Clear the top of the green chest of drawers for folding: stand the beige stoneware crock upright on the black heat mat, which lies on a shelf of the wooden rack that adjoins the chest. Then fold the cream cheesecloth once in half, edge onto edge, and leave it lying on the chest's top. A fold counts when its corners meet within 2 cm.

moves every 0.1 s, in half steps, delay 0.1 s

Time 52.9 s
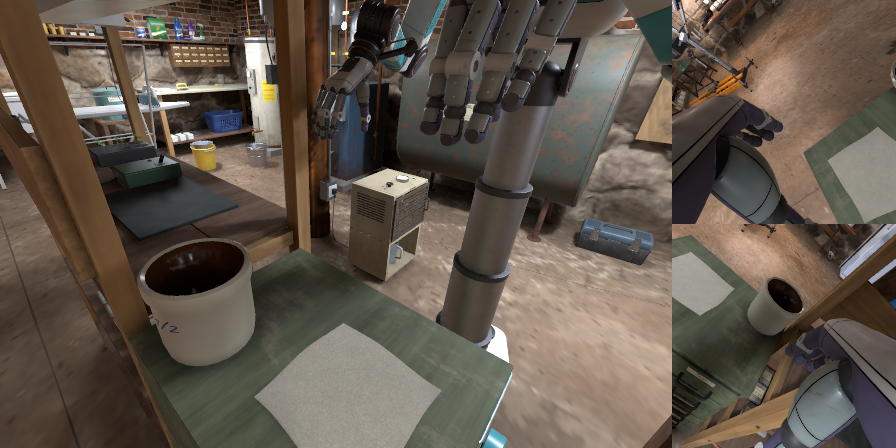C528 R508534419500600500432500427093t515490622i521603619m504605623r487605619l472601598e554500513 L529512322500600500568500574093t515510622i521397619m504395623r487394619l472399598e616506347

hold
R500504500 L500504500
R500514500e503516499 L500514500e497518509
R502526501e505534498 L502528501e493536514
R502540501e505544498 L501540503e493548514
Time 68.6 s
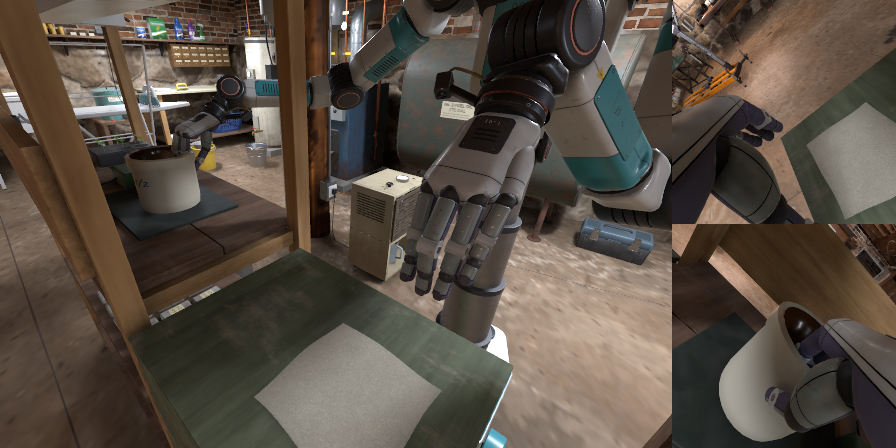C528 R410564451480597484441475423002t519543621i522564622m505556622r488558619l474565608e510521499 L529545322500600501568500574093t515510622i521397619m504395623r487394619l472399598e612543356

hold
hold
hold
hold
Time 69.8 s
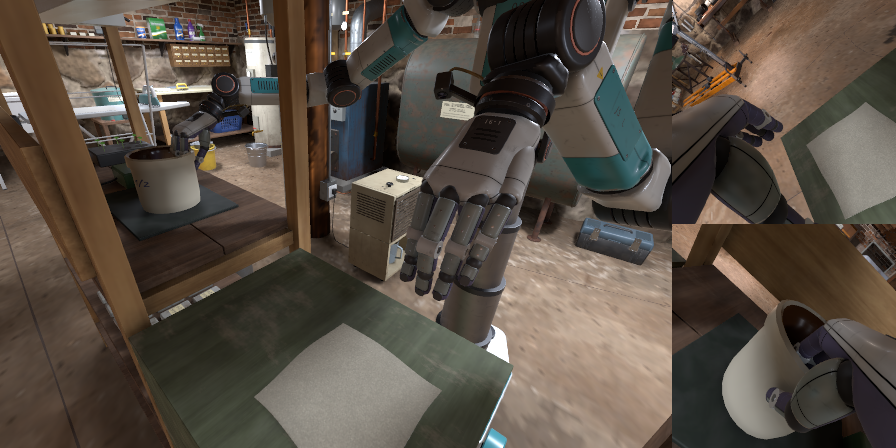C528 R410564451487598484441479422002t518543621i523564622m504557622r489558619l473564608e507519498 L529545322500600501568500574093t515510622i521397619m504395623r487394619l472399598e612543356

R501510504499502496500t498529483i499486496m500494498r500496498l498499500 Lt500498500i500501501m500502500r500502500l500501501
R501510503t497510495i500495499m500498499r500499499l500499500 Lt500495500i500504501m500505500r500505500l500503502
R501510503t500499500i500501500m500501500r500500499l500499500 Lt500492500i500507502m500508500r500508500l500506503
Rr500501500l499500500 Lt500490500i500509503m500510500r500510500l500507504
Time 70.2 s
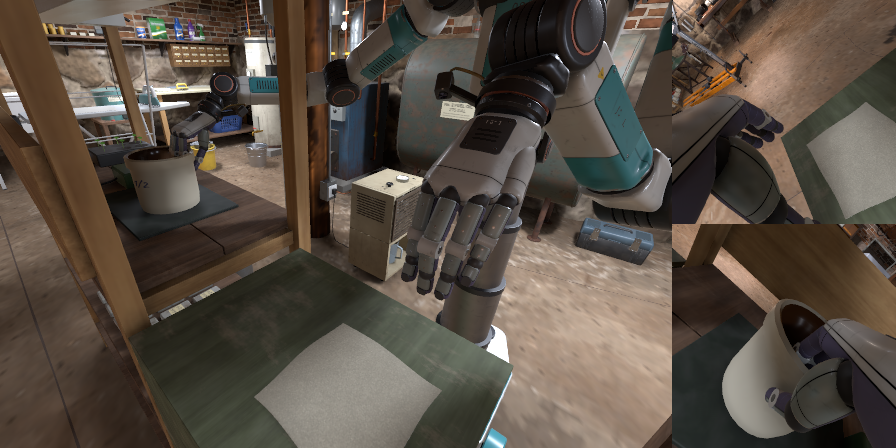C528 R410564450488598484441480422004t519542621i523564622m504557622r489559619l474566608e506518497 L529545321500600501568500574092t515506622i521399620m504398623r488398620l472401600e612543356

R502510505498502499500t499500500i500501500m500501500l499500500 Lt500489500m500511500r500511500l501508504
R502508505t499500499i500501500m500501500r500501500l498501500 Lt500489500i500506502m500511500r500511500l501507503
R502488505501500498500t499498499i500503500m500503500r500503500l497504500 Lt500489500i500507501m500511500r500511500l501507503
R501464504504500495500t498491499i500508500m500507500r500506500l498504500 Lt500491500i500509501m500511500r500511500l500508503
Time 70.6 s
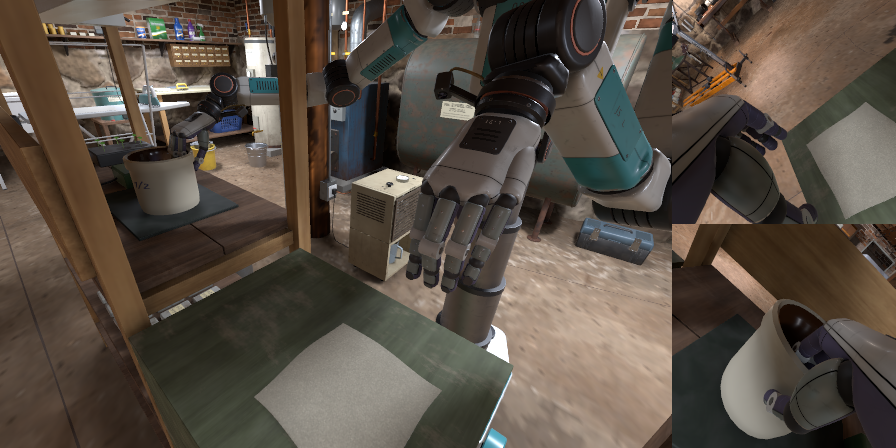C528 R410564450487598484440479422007t519540621i523566622m504559622r489561619l475569608e506519497 L529545322500600501568500574068t515493622i521408622m504412623r488412620l472410604e612543356

R501432503504502495500t497484501i499512501m500510501r499510500l499505500 Lt500494500i500511501m500511500r500511500l500509503
R511416500504500495500t497484501i499513501m500511501r499510500l500506499 Lt500495500i500511500m500505500r500506500l500510502
R549428498499498497500i499508500l499504500 Lt500495500i500510500m500505500r500505500l500505501
R590456498492498497500i499503500 Lt500494500i500507500m500504500r500503500l500504501
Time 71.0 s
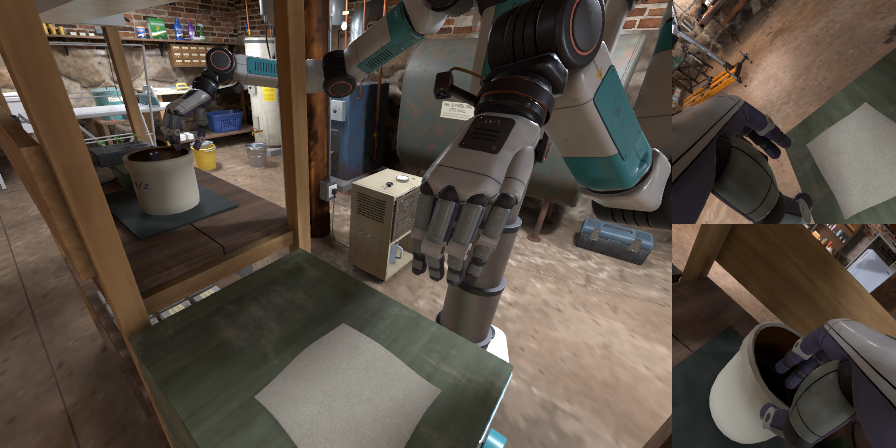C528 R411549451490599486440483422035t516525622i522579623m504571623r488572619l473575608e505513501 L529545322500600501568500574047t515485622i521422623m504423623r488423620l472422607e612543356

R616490501492496497500i499499500 Lt500494500i500502500r500503500
R625514502494496498500l500499500 Lt500500499i500502500l500502500
R625530500497496497500i500498500 Lt500499500
R623538501i500497500 Lt500499500i500501500
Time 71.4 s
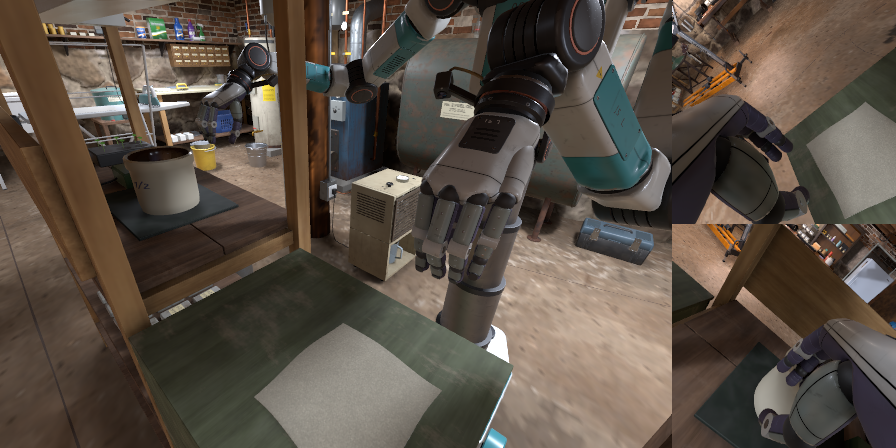C528 R436548450491598482442480421039t516522622i521580623m504573623r488573619l472575608e521518513 L529545322500600501568500574038t515480622i521426623m504427623r488426620l472424607e612543356

R623542501499498496500i500497500 Ll500501500
R623544501i500497500 Ll500500501
R622542497499498496500i500497500
R622542492498498493500i500497500
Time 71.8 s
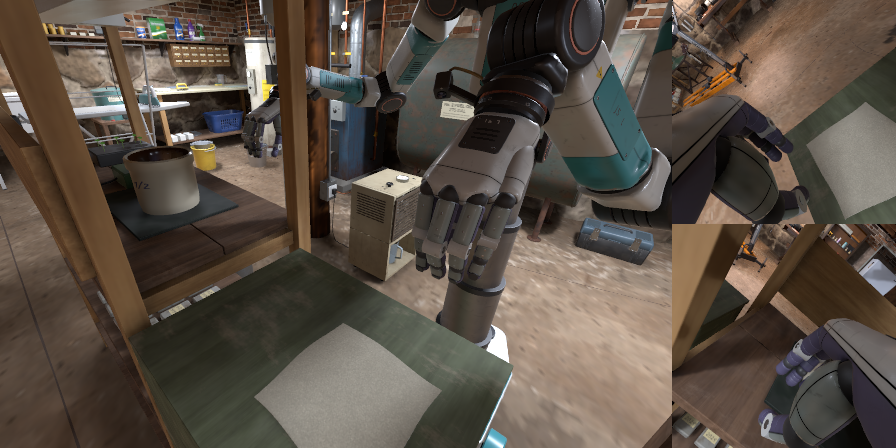C528 R462557451493598481442481421038t516522622i521576623m504573623r488574619l473575607e545525519 L529545322500600500568500574036t515479622i521427623m504427623r488426620l472425608e612543356

R620538485i500497500
R616536478496498494500
R615532464494498494500
R609528452494496494500e587508476
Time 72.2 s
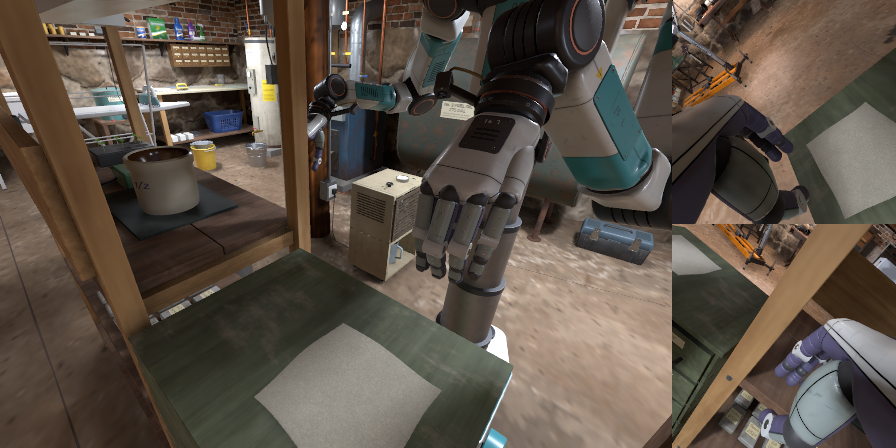C528 R488565447497598479442481421036t516522622i521573623m504573623r488574619l473575607e568527519 L529545322500600500568500574036t515479622i521427623m504427623r488426620l472425608e612543356

R598526433494494492500e567516467
R585524416494492492500e540520465
R565522400496490494500e504526470
R548520390498490495500e481540457
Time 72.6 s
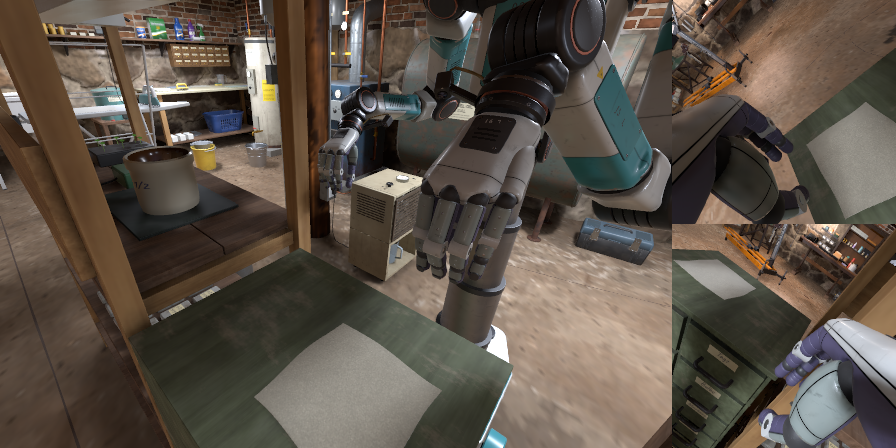C528 R509570431503597475445481419036t516522622i521573623m504573623r488573619l473575607e584530513 L529545322500600500568500574036t515479622i521427623m504427623r488426620l472425608e612543356

R530518381502490494500e456550446
R515516376506492496500e443558427
R498514374507496498500e428560417
R487512374509500499500e421556406 L500504500
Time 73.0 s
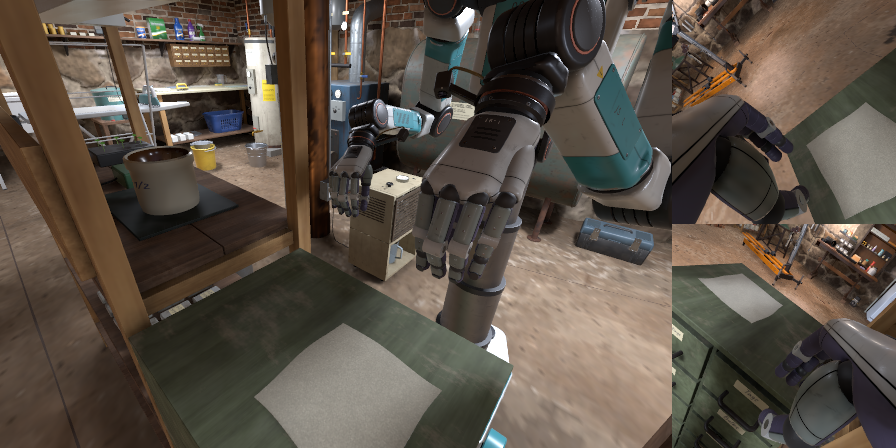C528 R515575405507597478450485415036t516522622i521573623m504573623r488574619l473575607e576541501 L529545322500600500568500574036t515479622i521427623m504427623r488426620l472425608e612542356

R478508377511502498500e414546397 L499516497504502499500e513498488
R474502376512506496500e409532391 L499534496509504499500e526494475
R473500374512508496500e404518387 L502556494513506500500e539494469
R474496376513508494500e405506385 L502570494515506501500e541500481
